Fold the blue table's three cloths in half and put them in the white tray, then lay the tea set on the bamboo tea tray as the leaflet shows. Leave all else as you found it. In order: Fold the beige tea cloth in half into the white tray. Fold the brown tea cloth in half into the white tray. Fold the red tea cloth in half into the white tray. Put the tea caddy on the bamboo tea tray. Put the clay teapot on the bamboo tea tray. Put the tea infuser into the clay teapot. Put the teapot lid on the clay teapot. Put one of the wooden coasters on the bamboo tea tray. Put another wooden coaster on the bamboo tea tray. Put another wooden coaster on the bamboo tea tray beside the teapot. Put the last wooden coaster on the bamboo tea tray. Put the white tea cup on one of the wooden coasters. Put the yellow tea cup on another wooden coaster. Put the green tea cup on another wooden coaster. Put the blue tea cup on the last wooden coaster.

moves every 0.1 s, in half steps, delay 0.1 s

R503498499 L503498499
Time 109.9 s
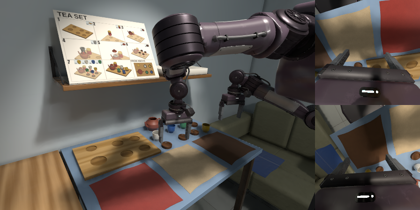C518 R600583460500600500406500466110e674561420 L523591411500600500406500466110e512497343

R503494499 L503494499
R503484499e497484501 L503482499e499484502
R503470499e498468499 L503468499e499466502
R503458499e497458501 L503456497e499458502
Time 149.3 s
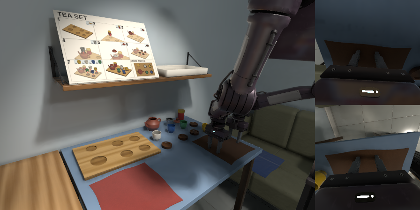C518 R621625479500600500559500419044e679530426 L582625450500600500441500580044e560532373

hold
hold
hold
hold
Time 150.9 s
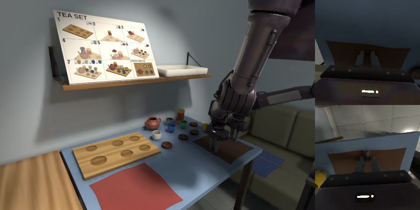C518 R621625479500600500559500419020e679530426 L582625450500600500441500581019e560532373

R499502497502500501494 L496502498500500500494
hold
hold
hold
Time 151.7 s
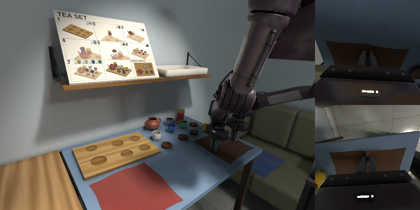C518 R621625479500600501559500419009e679530426 L582625450499600500441499581010e560532373

R501502498500500500497 L499502497500498500497
hold
L496502498500500500504
hold
L499502497500500500495
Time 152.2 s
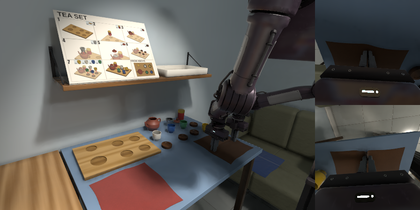C518 R621625479500600500559500419005e679530426 L582625450500600500441500581004e560532373

hold
hold
hold
hold
hold
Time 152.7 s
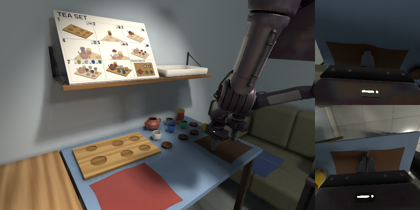C518 R621625479500600500559500419005e679530426 L582625451500600500441500581000e560532373

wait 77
L497498497
L499494497500502500500
L498490499
L500486500500502500520
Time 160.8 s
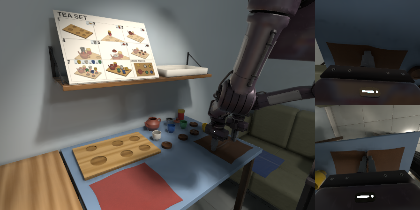C518 R621625479500600500559500419005e679530425 L582625450500600500441500581000e559532372

L500488500
L500490500500500500540
L500492500500500500540
L500494500500500500540
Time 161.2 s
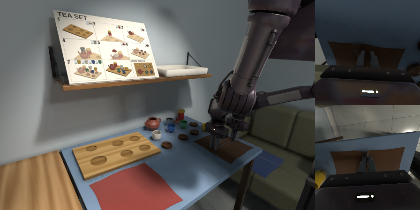C518 R621625479500600500559500419005e679530425 L581622451500600500442500581023e559532372

L500496500500500500531
hold
hold
hold
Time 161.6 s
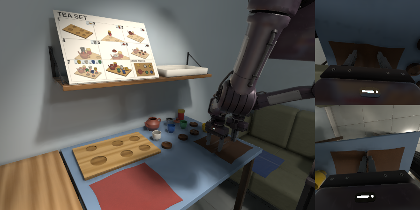C518 R621625479500600500559500419005e679530425 L581622451499600500442500581061e560532372

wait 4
L498500499
hold
hold
hold
L501502498
L501504498
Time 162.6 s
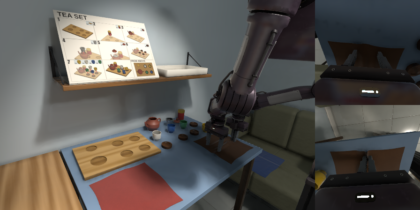C518 R621625479500600500559500419005e679530425 L581622451500600500442500581061e559532372

L503508499
L503510499501502498500
L501512498
L499512497
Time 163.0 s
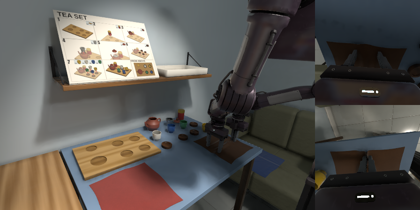C518 R621625479500600500559500419005e679530425 L582624451500600500443500582061e560532373

L501508498
L501506498
L501506498
hold
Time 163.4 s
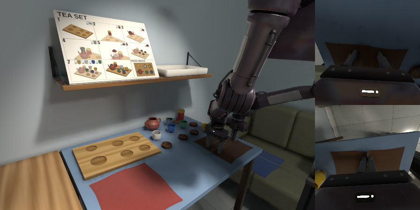C518 R621625479500600501559501419005e679530426 L582625451500600500442500582061e560531374

hold
L501506498501500498494
hold
hold
hold
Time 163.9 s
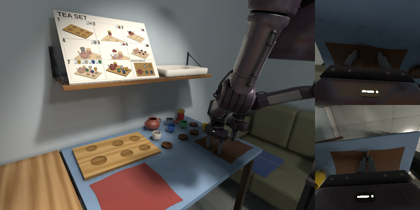C518 R621625479500600501559501419005e679530426 L582625451500600500442500582061e560531374

hold
hold
L502506496500500500494
hold
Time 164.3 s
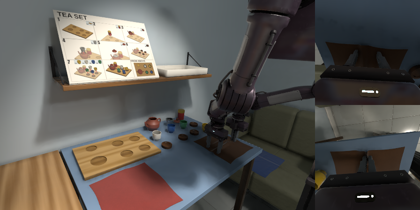C518 R621625479500600501559500419005e679530426 L582625451500600500442500582051e560531374

hold
hold
L502506496500500500494
hold
hold
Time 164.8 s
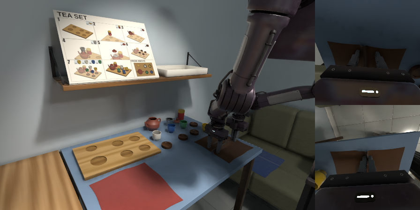C518 R621625479500600501559500419005e679530426 L582625451500600500442500582046e560531374

hold
L500506496501500498494
hold
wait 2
L500506496500500500494
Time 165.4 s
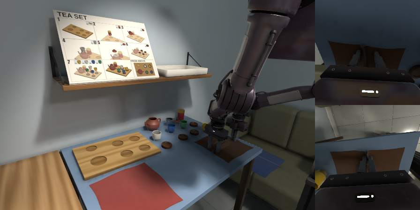C518 R621625479500600500559500419005e679530426 L582625451500600500442500582041e560531374

hold
hold
hold
L500506496500500500494
hold
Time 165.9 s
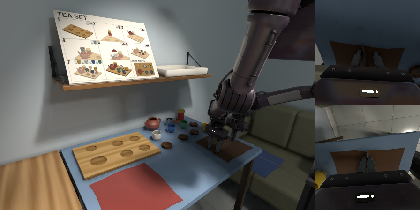C518 R621625479500600500559500419005e679530426 L582625452500600500442500582036e560531374

hold
hold
L500506496500500500494
hold
hold
